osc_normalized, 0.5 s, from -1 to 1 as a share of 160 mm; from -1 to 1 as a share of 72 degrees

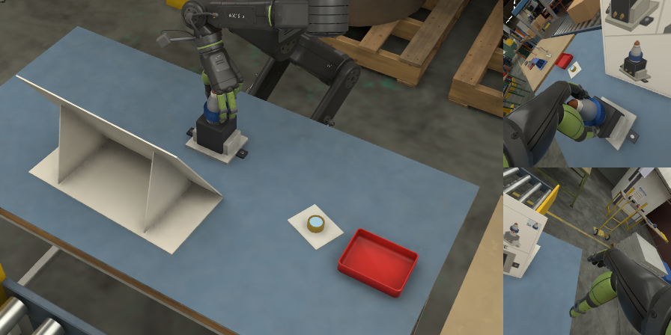R 581 -180 1191, 0 0 -100, 100 0 0, 96, tips 15 -12 123, 21 106 124, 4 106 125, -13 107 122, -28 104 102. L 385 243 977, 0 -1 -100, -24 -97 1, 51, tips 15 -13 124, 24 -80 125, 6 -78 125, -11 -42 56, -22 -42 51. Base. Camera 1202 1122 2069, -50 -46 -73, -70 71 2

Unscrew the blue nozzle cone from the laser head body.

[0.000, -0.003, 0.000, 0.000, 0.000, 0.000, -1.00, 0.000, 0.000, 0.000, 0.000, 0.000, 0.000, 0.000, 0.000, 0.000, 0.000, 0.000, 0.000, 0.000, 0.000, 0.000, 0.000, -0.022, 0.002, -0.004, -0.002, 0.479, 0.25, 0.000, 0.000, 0.000, 0.000, 0.000, 0.000, 0.000, 0.000, 0.000, 0.000, 0.000, 0.000, 0.000, 0.000, 0.000, 0.000, 0.000, 0.000]
